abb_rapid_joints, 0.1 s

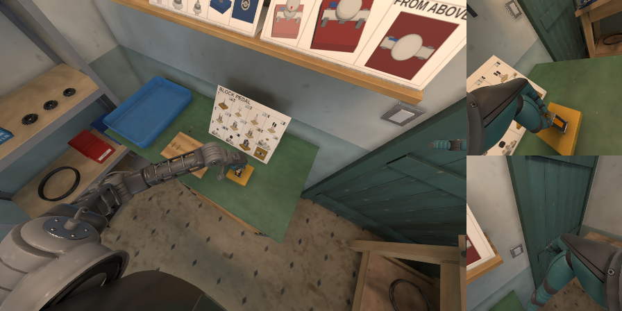R joints 113 61 -84 121 -115 98 -56, 539 -258 612, 49 29 -82, 50 -87 0, 96, tips 15 -12 123, 21 106 124, 4 106 125, -13 107 122. L joints 11 40 -35 113 36 -59 3, 465 150 142, 0 0 -100, -79 62 0, 2, tips 15 -34 124, 16 -59 125, 6 -43 72, -10 -40 64. Torso joints 522. Base. Head 31 64. Camera 213 32 845, 38 22 -90, 51 -86 0
T_ROB_R: MoveAbsJ [113.3,60.8,-83.6,120.5,-115.3,98.4,-55.5], vmax, fine, tool0;
T_ROB_R: g_MoveTo 96.0;
T_ROB_R: Set_thumb [14.9,-12.0,123.1];
T_ROB_R: Set_index [21.1,105.7,124.2];
T_ROB_R: Set_middle [3.9,106.3,125.3];
T_ROB_R: Set_ring [-12.5,106.7,121.6];
T_ROB_L: MoveAbsJ [10.7,39.5,-34.6,112.9,36.4,-59.3,3.3], vmax, fine, tool0;
T_ROB_L: g_MoveTo 2.2;
T_ROB_L: Set_thumb [15.3,-33.9,123.8];
T_ROB_L: Set_index [16.0,-58.9,125.2];
T_ROB_L: Set_middle [6.4,-43.3,71.6];
T_ROB_L: Set_ring [-9.7,-40.4,63.6];
Set_torso [521.9];
Set_base [0.0,0.0,0.0];
Set_head [30.5,63.9];

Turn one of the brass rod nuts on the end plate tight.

T_ROB_L: MoveAbsJ [11.4,40.1,-35.1,112.4,38.5,-58.8,1.0], vmax, fine, tool0;
T_ROB_L: g_MoveTo 0.0;
T_ROB_L: Set_thumb [16.3,-40.9,121.8];
T_ROB_L: Set_index [17.0,-51.8,123.2];
T_ROB_L: Set_middle [6.4,-43.4,68.3];
T_ROB_L: Set_ring [-9.9,-41.1,60.3];
